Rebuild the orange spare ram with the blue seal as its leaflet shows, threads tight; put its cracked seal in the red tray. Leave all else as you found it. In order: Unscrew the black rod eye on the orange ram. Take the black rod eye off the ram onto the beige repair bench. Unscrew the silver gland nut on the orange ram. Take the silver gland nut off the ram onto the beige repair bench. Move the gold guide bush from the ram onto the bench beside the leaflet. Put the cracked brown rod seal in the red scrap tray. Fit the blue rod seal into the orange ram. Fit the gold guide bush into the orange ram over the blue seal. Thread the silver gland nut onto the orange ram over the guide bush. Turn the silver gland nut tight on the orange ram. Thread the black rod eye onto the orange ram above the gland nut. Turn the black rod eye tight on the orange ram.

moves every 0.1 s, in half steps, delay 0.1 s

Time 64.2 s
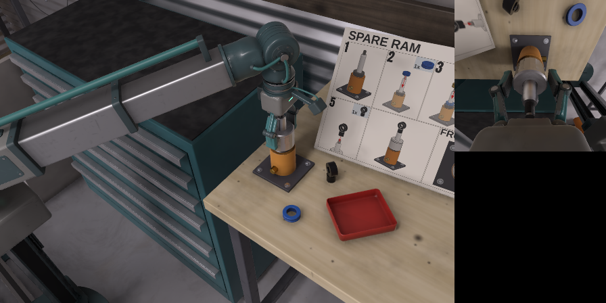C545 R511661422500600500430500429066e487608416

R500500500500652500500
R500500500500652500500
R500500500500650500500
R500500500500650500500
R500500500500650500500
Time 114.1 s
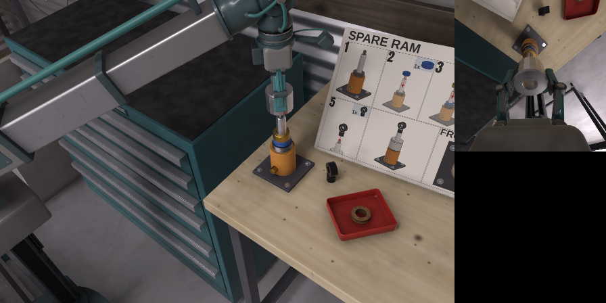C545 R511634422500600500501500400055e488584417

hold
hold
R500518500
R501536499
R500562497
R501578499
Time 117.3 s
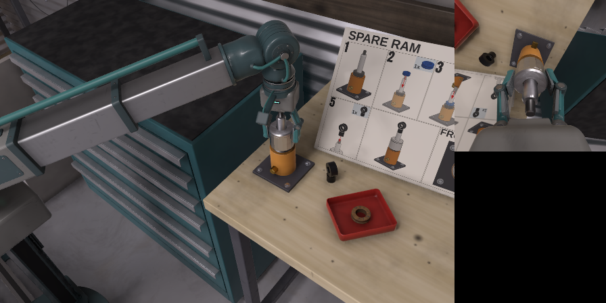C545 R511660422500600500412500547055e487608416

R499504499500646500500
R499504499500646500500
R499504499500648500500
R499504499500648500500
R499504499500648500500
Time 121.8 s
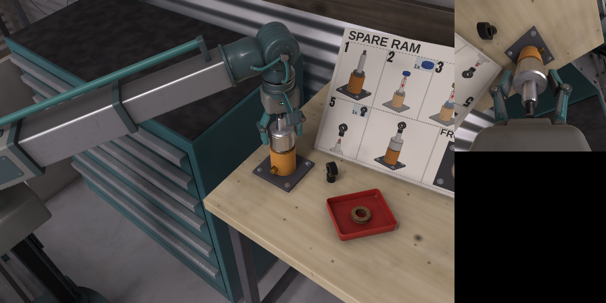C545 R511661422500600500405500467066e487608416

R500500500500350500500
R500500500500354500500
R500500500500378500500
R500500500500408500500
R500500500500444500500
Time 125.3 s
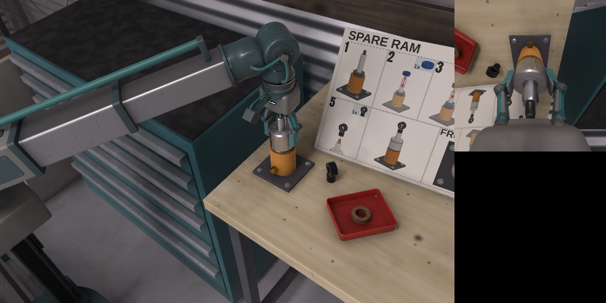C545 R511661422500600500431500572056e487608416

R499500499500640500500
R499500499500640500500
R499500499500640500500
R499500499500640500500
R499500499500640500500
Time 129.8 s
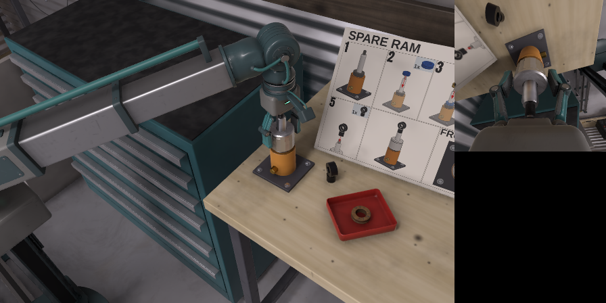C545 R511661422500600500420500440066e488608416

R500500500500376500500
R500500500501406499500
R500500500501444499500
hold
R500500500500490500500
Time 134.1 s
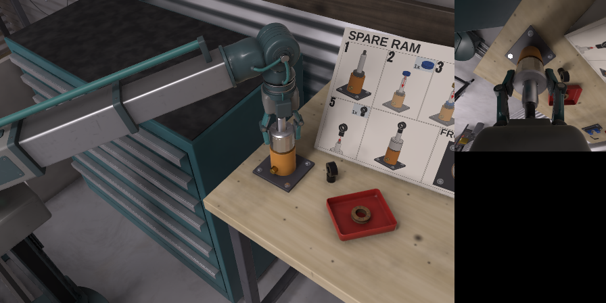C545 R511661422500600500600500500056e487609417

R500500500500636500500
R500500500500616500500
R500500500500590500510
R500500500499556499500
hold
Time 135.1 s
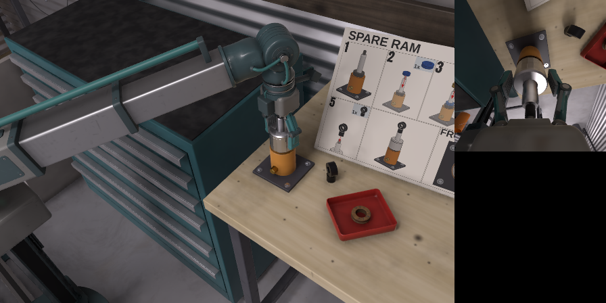C545 R511661422500600500560500420066e487609417

R500500500500358500500
R500500500500352500500
R500500500500350500500
R500500500500350500500
R500500500500350500500
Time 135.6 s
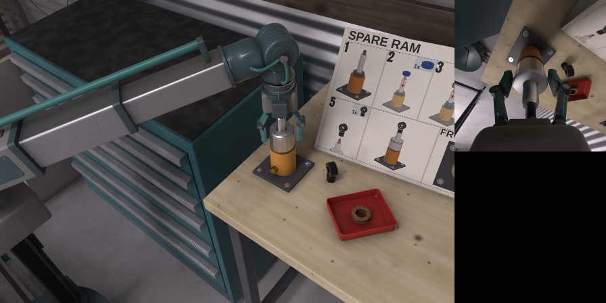C545 R511662422500600500600500502066e487609417

R500500500500348500500
R500500500500348500500
R500500500500348500500
R500500500500350500500
R500500500499350501500
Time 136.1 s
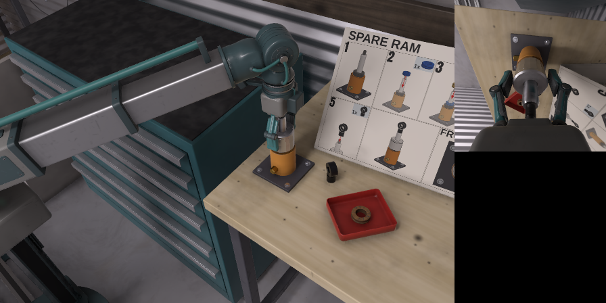C545 R511662422500600500548500588066e487609416

R500500500500350500500
R500500500500348500500
R500500500500348500500
R500500500500348500500
R500500500500350500500
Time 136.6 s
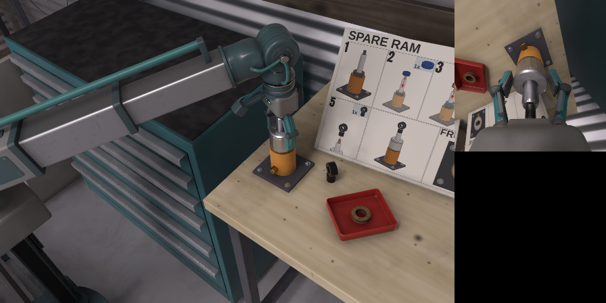C545 R511661422500600500449500586066e487609416

R500500500500350500500
R500500500500350500500
R500500500500348500500
R500500500500348500500
R500500500500348500500
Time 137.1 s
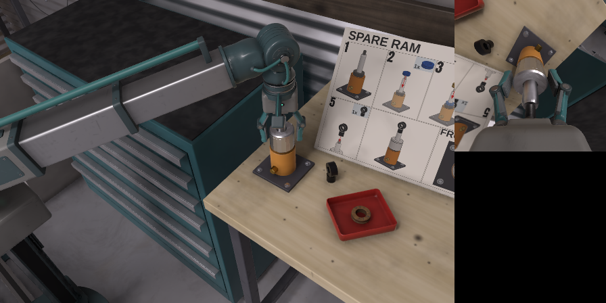C545 R511661422500600500400500499066e487609416

R500500500500350500500
R500500500500350500500
R500500500500354500500
R500500500500376500500
R500500500501406499500
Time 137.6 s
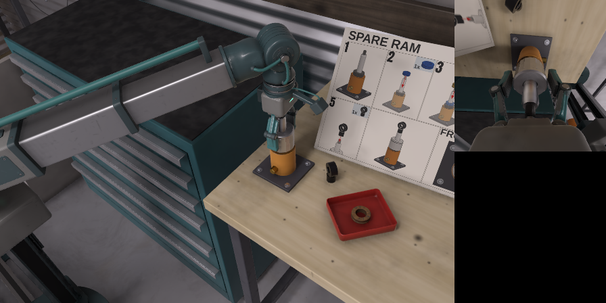C545 R511662422500600500451500413066e488609417

R500500500501444499500
R500500500500472500500
hold
R500500500500496500460
R500500500500500500460
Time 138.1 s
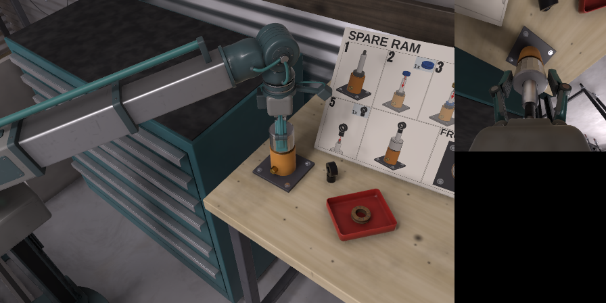C545 R511661422500600500491500400066e487609416

R500500500500500500460
R500500500500500500460
R500500500500500500460
R500500500500500500490
R500500500500500500490
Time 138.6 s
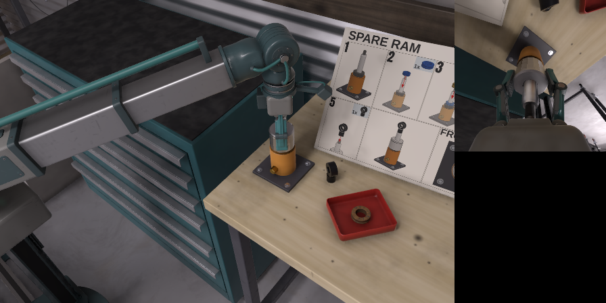C545 R511661422500600500491500400056e487609416

R500500500500500500490
hold
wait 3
R500500500500546500500
R500500500500592500500
R500500500500626500500
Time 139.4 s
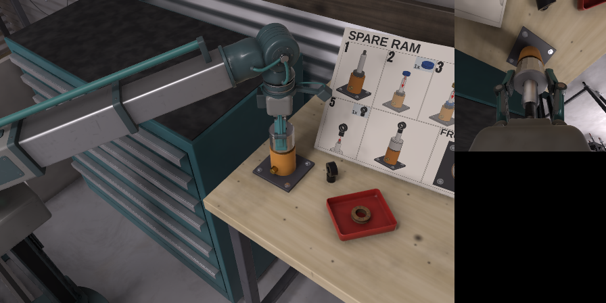C545 R511661422500600500480500402056e487609416

R500500500500640500500
R500500500500644500500
R500500500500646500500
R500500500500646500500
R500500500500648500500
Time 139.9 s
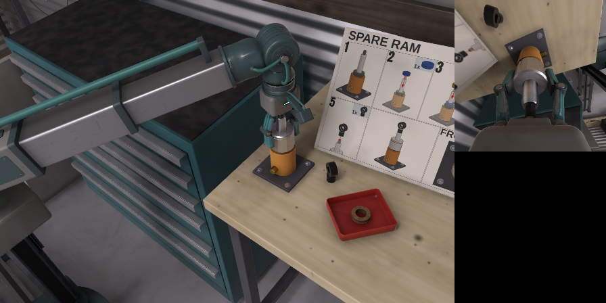C545 R511662422500600500408500461056e487609416

R500500500500648500500
R500500500500648500500
R500500500500646500500
R500500500500646500500
R500500500500648500500
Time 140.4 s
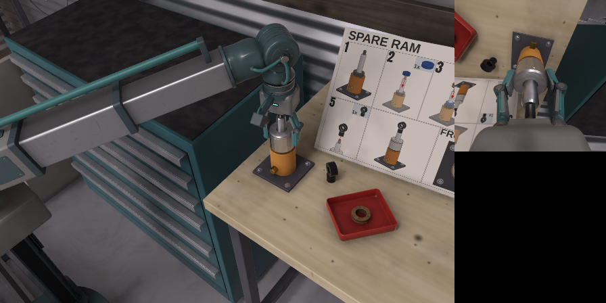C545 R511662422500600500418500558056e487609416

R500500500500648500500
R500500500500648500500
R500500500500646500500
R500500500500646500500
R500500500500648500500
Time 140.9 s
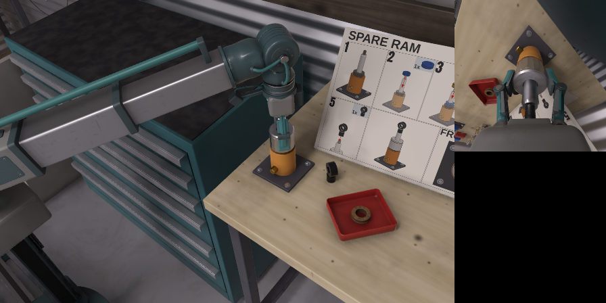C545 R511662422500600500506500600056e487609416

R500500500500648500500
R500500500500648500500
R500500500500648500500
R500500500500646500500
R500500500500646500500
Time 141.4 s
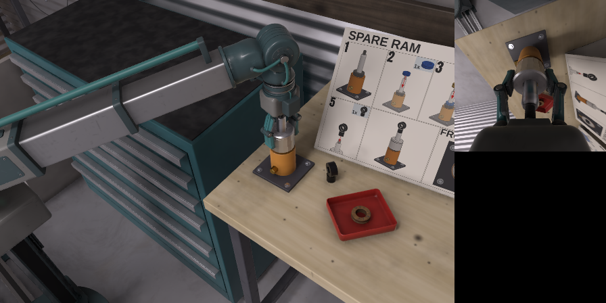C545 R511662422500600500588500547056e487609416

R500500500500646500500
R500500500500642500500
R500500500500636500500
R500500500500632500500
R500500500500624500500
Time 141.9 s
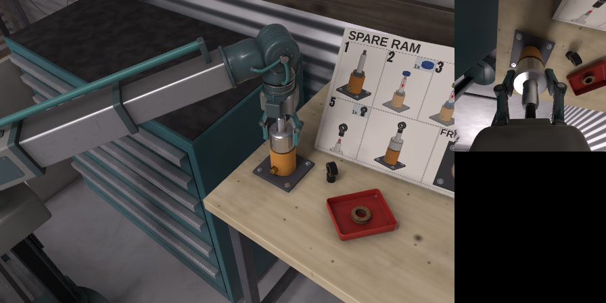C545 R511662422500600500588500453056e487609416

R500500500500590500500
R499500499500554500500
hold
hold
hold
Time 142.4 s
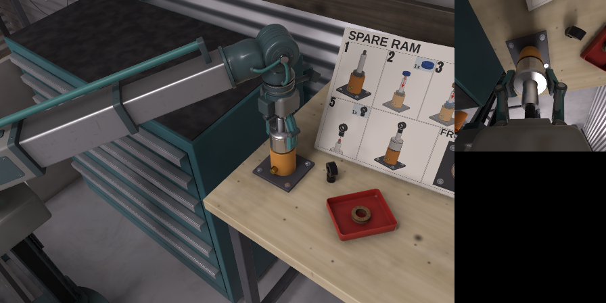C545 R511662422500600500559500419056e487609416

hold
R500500500500508500512
hold
hold
hold
hold
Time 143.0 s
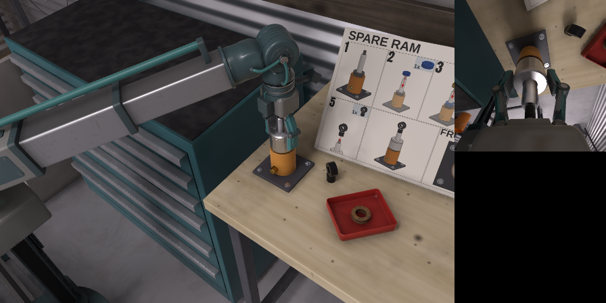C545 R511662422500600500556500417067e487609416

hold
R500500500500494500500
R500500500500458500500
R500500500500416500500
R500500500500384500500
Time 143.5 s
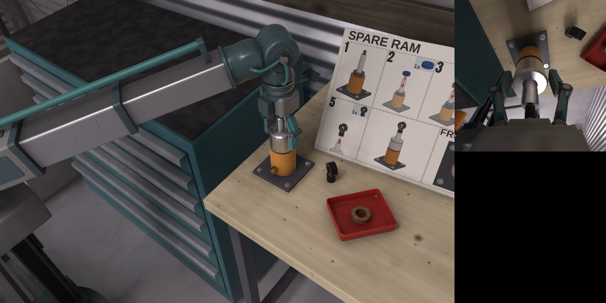C545 R511662422500600500565500424068e487609416

R500500500500368500500
R500500500500364500500
R500500500500362500500
R500500500500362500500
R500500500500362500500
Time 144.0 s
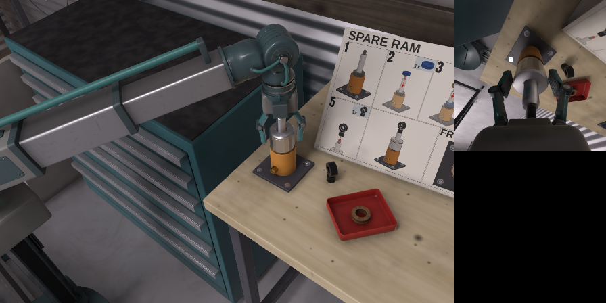C545 R511662422500600500600500504068e487609416

R500500500500362500500
R500500500500360500500
R500500500500360500500
R500500500500360500500
R500500500500362500500
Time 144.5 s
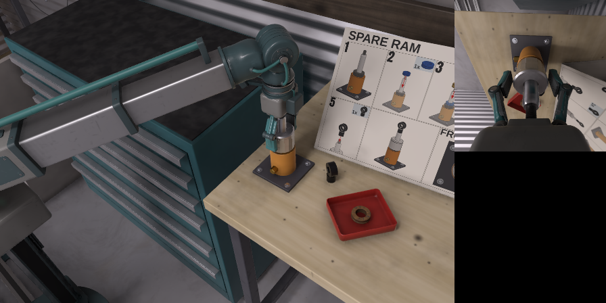C545 R511662422500600500554500584068e487609416

R500500500500362500500
R500500500500362500500
R500500500500368500500
R500500500500404500500
R500500500500444500500
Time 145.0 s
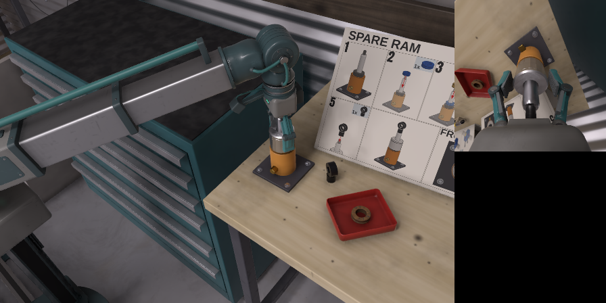C545 R511662422500600500464500593068e487609416

hold
hold
hold
hold
R500480500500494500500
R500456500500484500500
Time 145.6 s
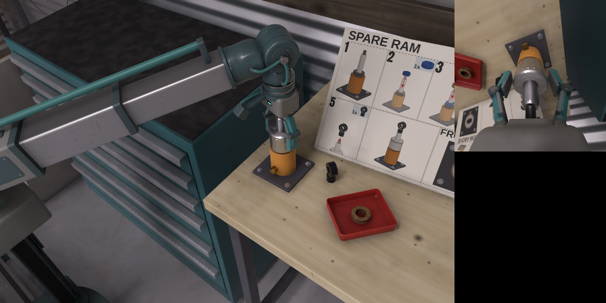C545 R511662422500600500449500586068e487609416

R500424500500472500500
R500398500500462500500
R503380500500454500500
R507374498500450500474
R526392489500448500500
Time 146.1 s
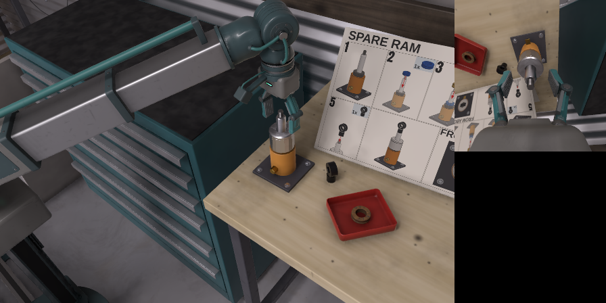C545 R511647422500600500434500575068e488596416

R550420477500448500500
R579456466500448500500
R597486457500448500500
R599514457500448500500
R591536461500448500500
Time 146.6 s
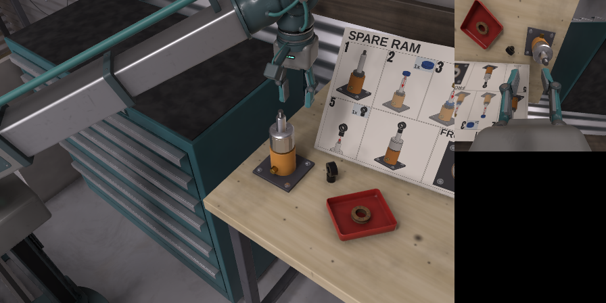C545 R522632417500600500411500546042e498582412

R575558467499448499500
R558576474499448499500
R539594481499448499500
R523612489500448500500
R512620495500450500500
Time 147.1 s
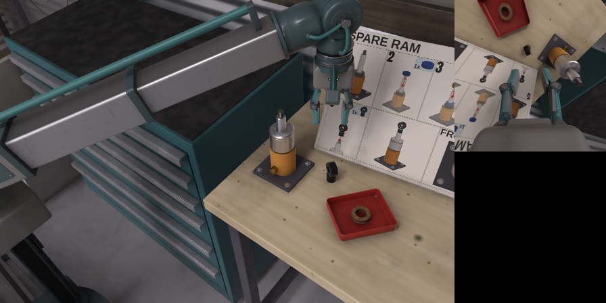C545 R537643411500600500401500512042e513592407

R504620498500454500500
R501602499500466500500
R500578500
R500548500
hold
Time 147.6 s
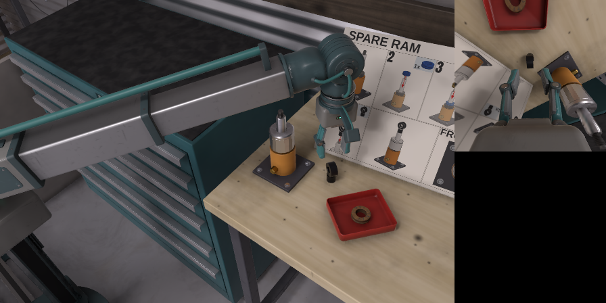C545 R538665410499600500401499483042e514612406

hold
hold
hold
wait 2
R500516500
R500532500500498500500
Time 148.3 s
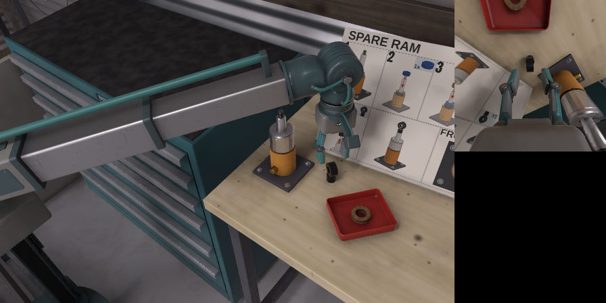C545 R538668410500600500402500482042e514614406

R500548500
R500554500
R500550500
R500542500
R500528500
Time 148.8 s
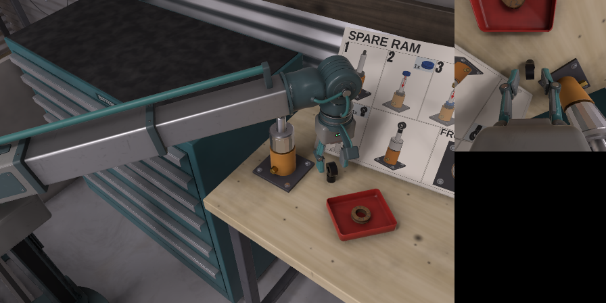C545 R538677410500600500402499482042e514622406

hold
hold
R500502500500500500460
R500500500500500500460
R500500500500500500460
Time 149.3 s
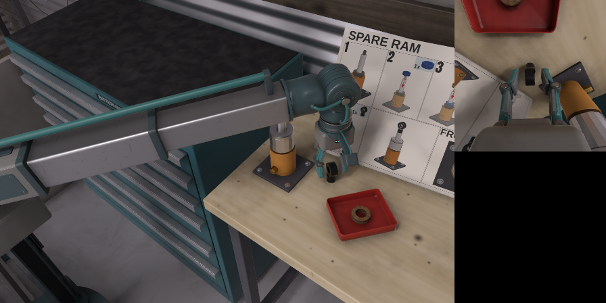C545 R538680410500600500402500482042e514625406

hold
R500500500500500500464
hold
hold
hold
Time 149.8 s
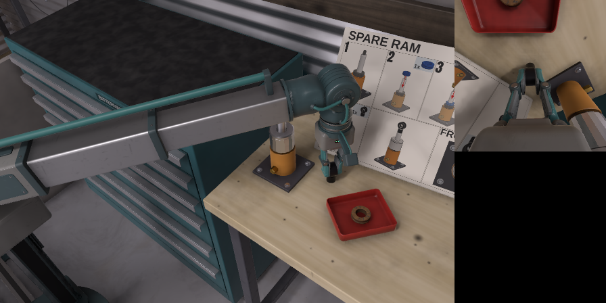C545 R538680410500600500402500482016e514625406

hold
hold
R500478500
R500454500501498499500
R500416500501490499500
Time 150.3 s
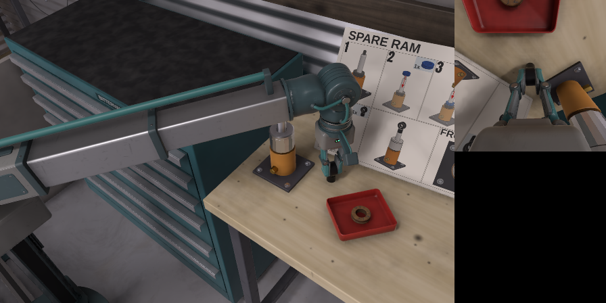C545 R538679410500600500402500482016e514625406

R500386500500480500500
R500366500500472500500
R500356500500468500500
R500352500500466500500
R496352502500464500500
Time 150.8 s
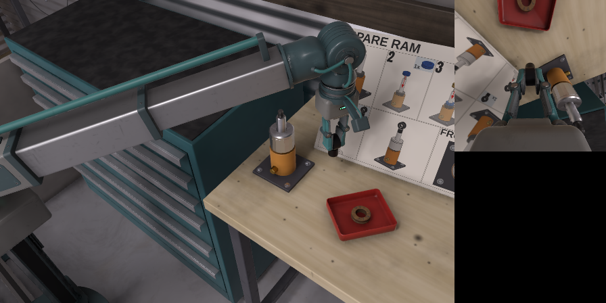C545 R538655410500600500406500467016e514605406

R479358508500462500500
R457368518500458500500
R425398533500458500500
R398432546500458500500
R381468552500462500500
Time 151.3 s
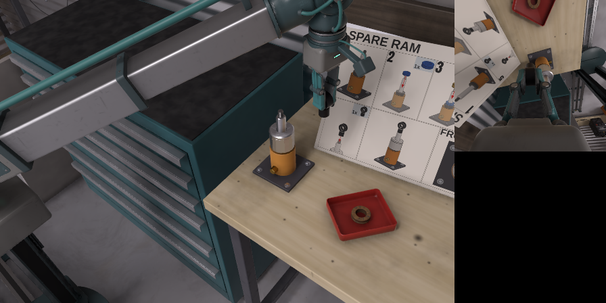C545 R531629413500600500419500442016e509581408

R383492551500466500500
R410516538500472500500
R443532525499478501500
R474530511
hold
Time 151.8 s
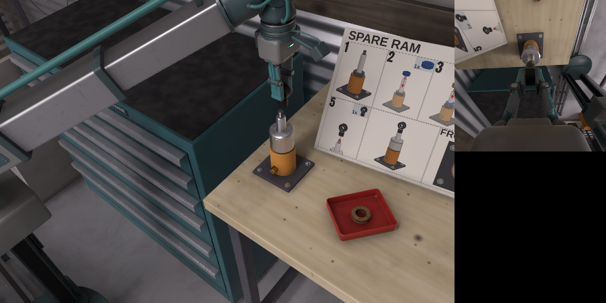C545 R512630421500600500433500426016e489580416

R496506502500496500500
hold
hold
hold
R500506500
R500514500
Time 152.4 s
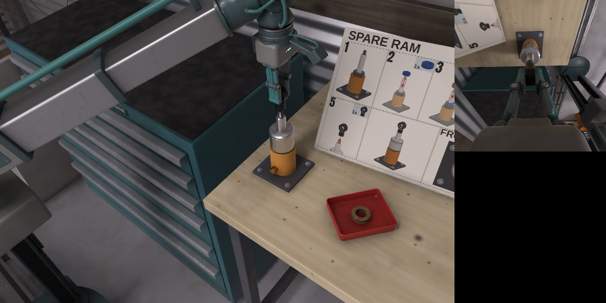C545 R511631422500600500434500425016e488582417

R500522500
R500526500
hold
R500510500
hold
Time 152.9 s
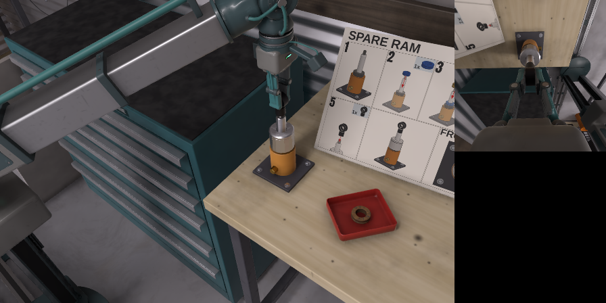C545 R511635422500600500434500425016e488585417

hold
hold
R500502500500548500500
R500502500500594500500
R500502500500630500500
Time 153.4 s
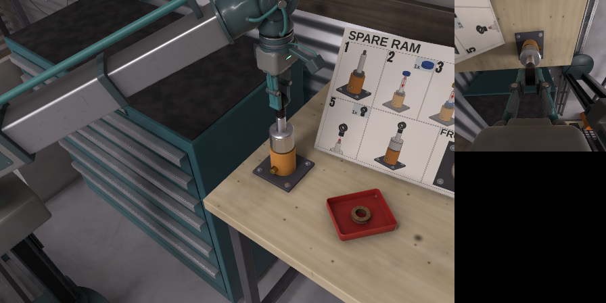C545 R511635422500600500426500433016e488586417

R500502500500642500500
R500502500500648500500
R500502500500650500500
R500502500500652500500
R500502500500652500500
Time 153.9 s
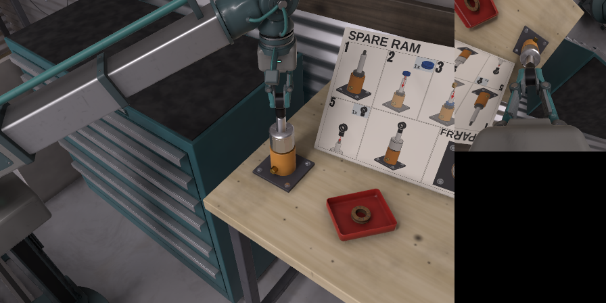C545 R511636422500600500403500525016e488586417

R500502500500652500500
R500502500500652500500
R500502500500650500500
R500502500500650500500
R500502500500652500500
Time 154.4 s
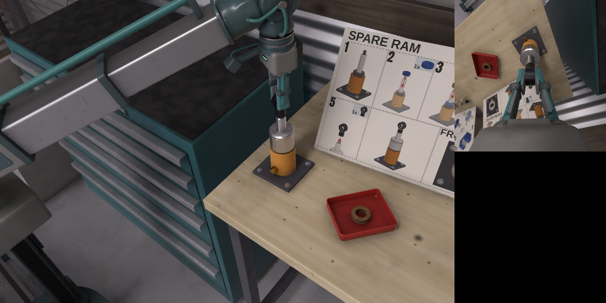C545 R511636422500600500473500596016e488586417

R500502500500652500500
R500502500500652500500
R500502500500652500500
R500502500500652500500
R500502500500650500500
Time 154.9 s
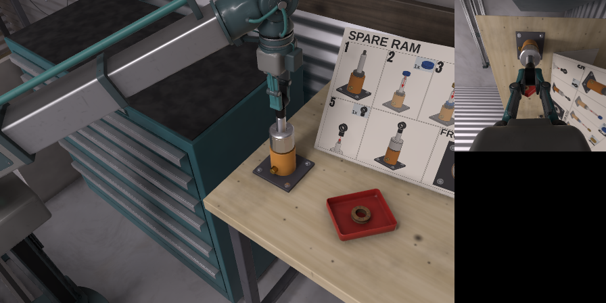C545 R511636422500600500570500571016e488586416

R500502500500650500500
R500502500500650500500
R500502500500652500500
R500502500500652500500
R500502500500652500500
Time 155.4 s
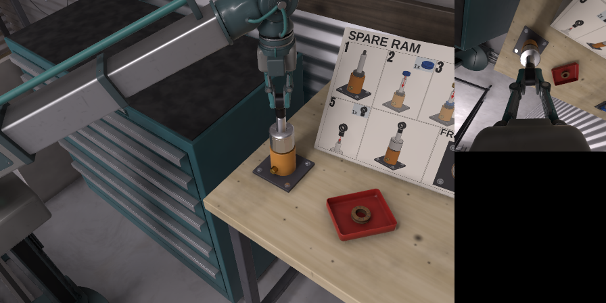C545 R511636422500600500597500475016e488586417

R500502500500646500500
R500502500500620500500
R500502500500586500533
R500502500500550500500
hold
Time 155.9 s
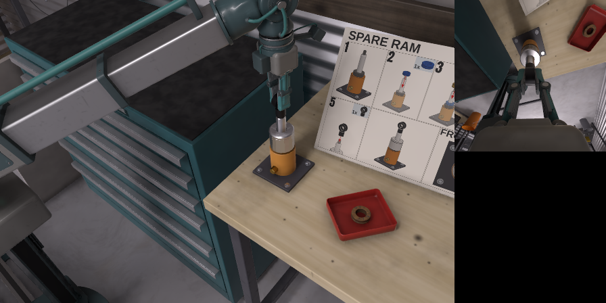C545 R511636422500600500546500411016e488586417

hold
hold
hold
hold
hold
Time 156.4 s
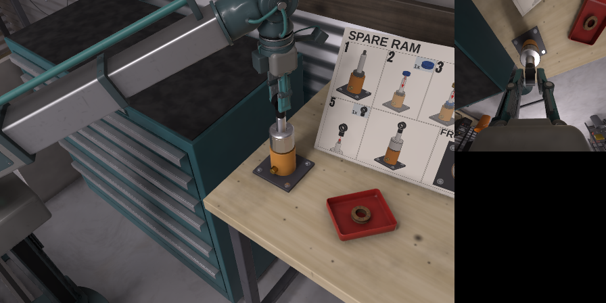C545 R511636422500600500540500408031e488586417

hold
hold
R501500499500492500500
R501500499500454500500
R500500500500410500500
